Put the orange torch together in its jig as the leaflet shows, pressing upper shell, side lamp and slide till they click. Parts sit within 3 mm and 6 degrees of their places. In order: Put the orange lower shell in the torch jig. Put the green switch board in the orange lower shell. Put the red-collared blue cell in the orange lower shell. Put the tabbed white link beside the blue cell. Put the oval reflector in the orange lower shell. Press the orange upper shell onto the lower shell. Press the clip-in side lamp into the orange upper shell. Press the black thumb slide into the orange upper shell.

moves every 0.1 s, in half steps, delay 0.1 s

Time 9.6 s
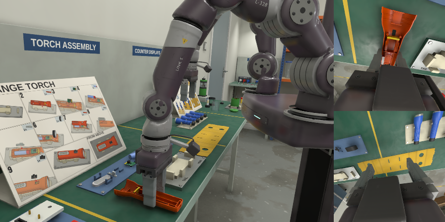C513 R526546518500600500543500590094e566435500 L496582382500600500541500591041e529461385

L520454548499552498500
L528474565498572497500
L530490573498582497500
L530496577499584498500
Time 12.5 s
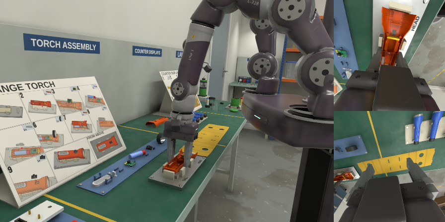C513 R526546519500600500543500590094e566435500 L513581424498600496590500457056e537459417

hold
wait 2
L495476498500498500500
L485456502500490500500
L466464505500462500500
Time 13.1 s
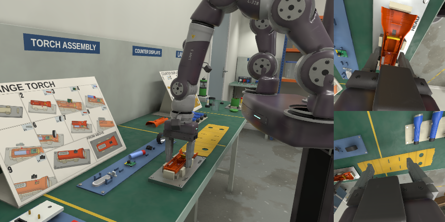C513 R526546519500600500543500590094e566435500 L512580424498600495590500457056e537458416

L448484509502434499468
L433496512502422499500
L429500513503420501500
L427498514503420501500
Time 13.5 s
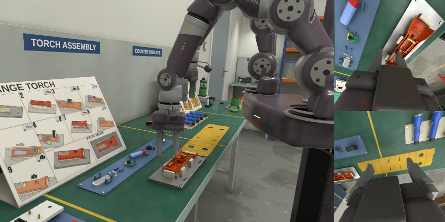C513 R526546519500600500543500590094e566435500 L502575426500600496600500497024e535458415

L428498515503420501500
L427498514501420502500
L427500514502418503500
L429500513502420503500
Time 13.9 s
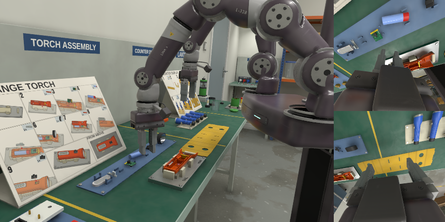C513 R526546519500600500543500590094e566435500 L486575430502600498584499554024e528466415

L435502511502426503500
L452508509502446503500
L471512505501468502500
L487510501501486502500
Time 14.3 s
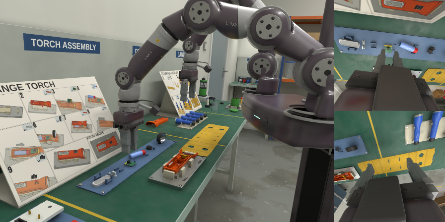C513 R526546519500600500543500590094e566435500 L472576433501600500546500589024e523474415

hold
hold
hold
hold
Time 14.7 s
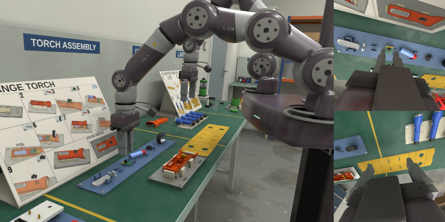C513 R526546519500600500543500590094e566435500 L470577433501600500541499591024e522477415

L487498505
L472498511500498500500
L472498511
L479498507500498500500
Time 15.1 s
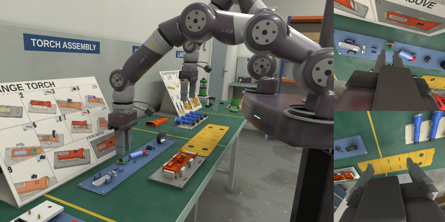C513 R526546519500600500543500590094e566435500 L468577434501600500540499592024e520479416

L489498504
hold
hold
hold
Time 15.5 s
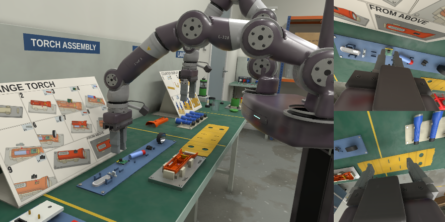C513 R526546519500600500543500590094e566435500 L464577436501600500539500592024e519483416

L501518497499498503500
L501536497
L503538498
L502526499501500502500
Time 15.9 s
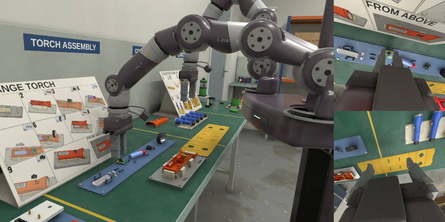C513 R526546519500600500543500590094e566435500 L464582435500600500539500592024e519485417

L502514499
hold
hold
L502498499500500500476
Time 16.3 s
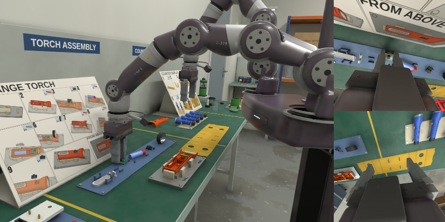C513 R526546519500600500543500590094e566435500 L464585435500600500539500592024e518488417

hold
hold
hold
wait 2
L510476497500504500500
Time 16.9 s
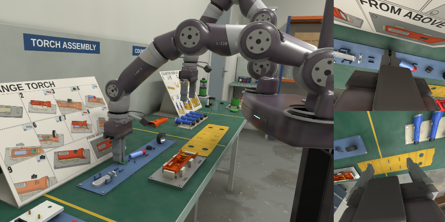C513 R526546519500600500543500590094e566435500 L464585436500600500539500592007e518488417

L521456497501512502500
L547456498502538503500
L572472498504566502500
L588480496505578504500
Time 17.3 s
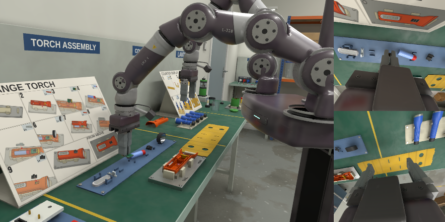C513 R526546519500600500543500590094e566435500 L471578435498600501556500583007e521478417

L592482496505582504500
L595484497505584502500
L596484499505584502500
L596484499507582501500
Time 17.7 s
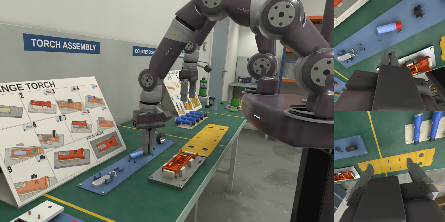C513 R526546519500600500543500590094e566435500 L490575435497600507593500536007e530464416

L597484498506582499500
L595486497506582499500
L589488498505578497500
Re502500499 L565498497505556497500e514486501
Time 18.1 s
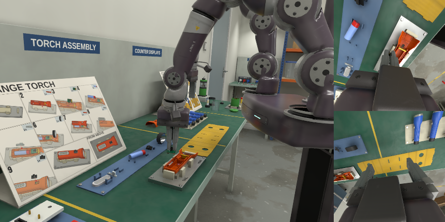C513 R526546519500600500543500590094e566435500 L510572434502599511598501478007e539455414

L543508499503534498500
L520510498502516499500
hold
L502498499
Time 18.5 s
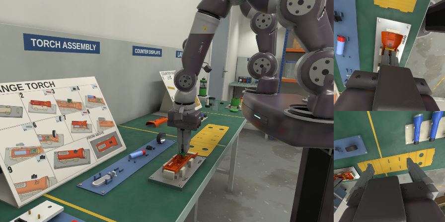C513 R526546519500600500543500591094e566435500 L517574434506599512590500456007e541454415

hold
L502500499
L504510500
L504518500
L503514498498500501500
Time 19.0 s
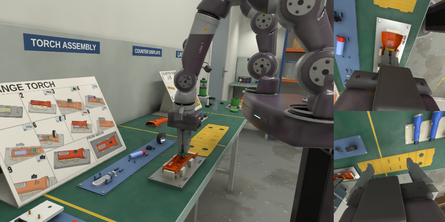C513 R526546519500600500543500590094e566435500 L518574434506599512590500456007e541455415

L502506495492500502500
L502504496483500507500
L503504501478500510500
L504504502486500508500
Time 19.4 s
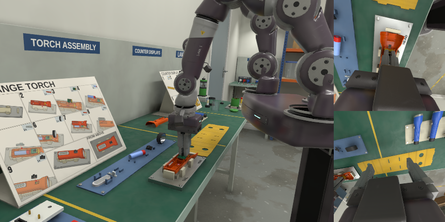C513 R526546519500600500543500590094e566435500 L518577434504600506590499457007e540456418

L502500503
L503498501
hold
hold
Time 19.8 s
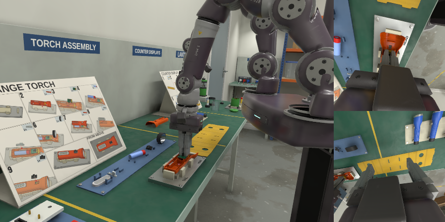C513 R526546519500600500543500590094e566435500 L518577435500600500590500457007e541456421

hold
L502500499500500500510
L502500499500500500509
hold
hold
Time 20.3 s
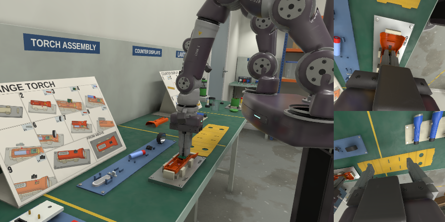C513 R526546519500600500543500590094e566435500 L518578435500600500590500457007e541456421

hold
hold
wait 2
L490480503500502500500
L473464509500506500500
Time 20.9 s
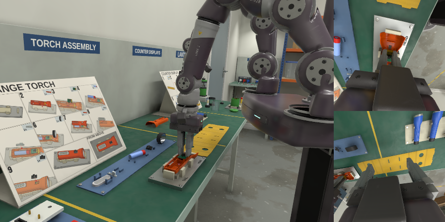C513 R526546519500600500543500590094e566435500 L518577435500600500590500456016e541456421

L442472519500512500500
L415490528500518500517
L401500533500522500500
L400504534501522502500
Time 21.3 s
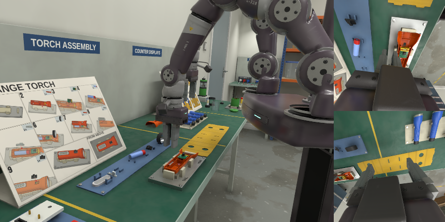C513 R526546519500600500543500590094e566435500 L504573440501600499585499447032e539457421

L401504533501522502500
L406506533501520502500
L427512525501516502500
L452518516501510502500
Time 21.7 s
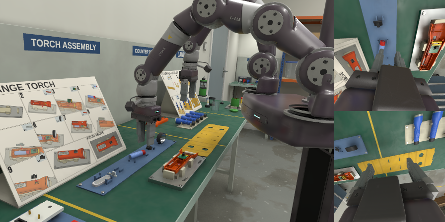C513 R526546519500600500543500590094e566435500 L483574447501600499576499435033e529468424

L479512507501506502500
L494504501
hold
hold
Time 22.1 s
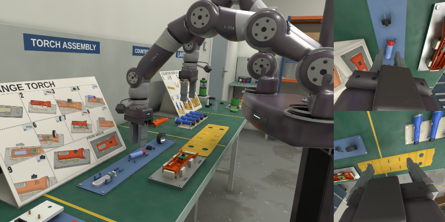C513 R526546519500600500543500590094e566435500 L479576449501600499574499432033e526475425

L502520495501498502500
L501540493
L502542495503500501500
L501530497
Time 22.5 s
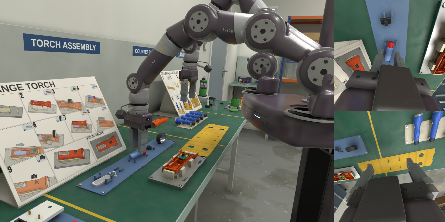C513 R526546519500600500543500590094e566435500 L478582448500600500574500433033e525477425

L501516497
hold
hold
L502498499500500500481
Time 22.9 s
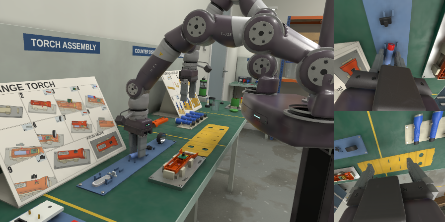C513 R526546519500600500543500590094e566435500 L478585448500600501574500433033e524481425

hold
hold
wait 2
L503496498501500502496
hold
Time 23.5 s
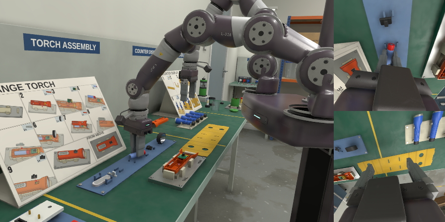C513 R526546519500600500543500590094e566435500 L478585448500600500574500433017e524481425

hold
hold
L510476490500498500500
L524454477501494497500
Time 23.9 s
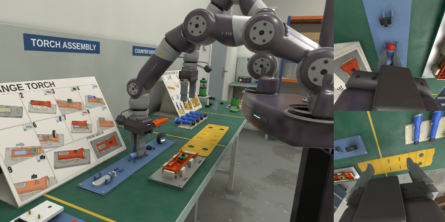C513 R526546519500600500543500590094e566435500 L479585448499600501574501433017e524480425

L551450455502488496500
L572458436504482495500
L583464428504480495500
L587468426505478493500
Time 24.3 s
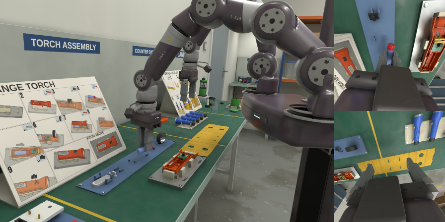C513 R526546519500600500543500590094e566435500 L488576440500600503579502439017e529467419

L588474425505478493500
L585482427505480493500
L566500442504484495500
L545514461501488497500
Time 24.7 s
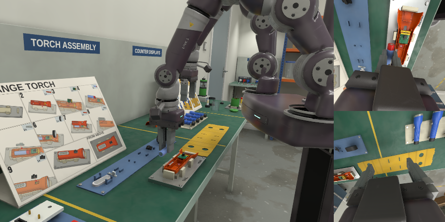C513 R526546519500600500543500590094e566435500 L505571424503600508588501452017e537454409

L523514480
hold
hold
hold
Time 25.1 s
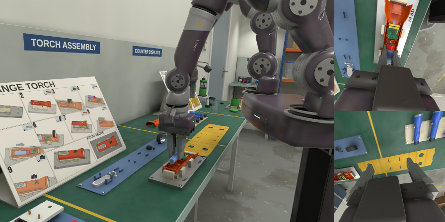C513 R526546519500600500543500590094e566435500 L511573419504600508590500456017e538454406

L504510500502500499500
L504522500
L500518496501500502500
L499508494498500504500
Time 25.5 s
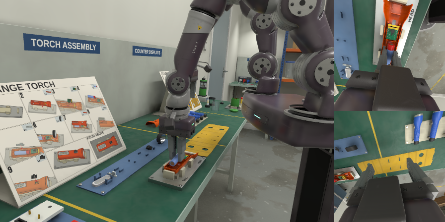C513 R526546519500600500543500590094e566435500 L511576419505599509590499456017e536456407

L502504496490500506500
L504504500483500507500
L501502502488500507500
L501500502495500503500
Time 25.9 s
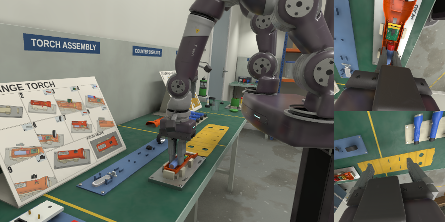C513 R526546518500600500543500590094e566435500 L511577419501600503590500456017e536456409

hold
hold
L501498497500500500510
L502498499500500500505
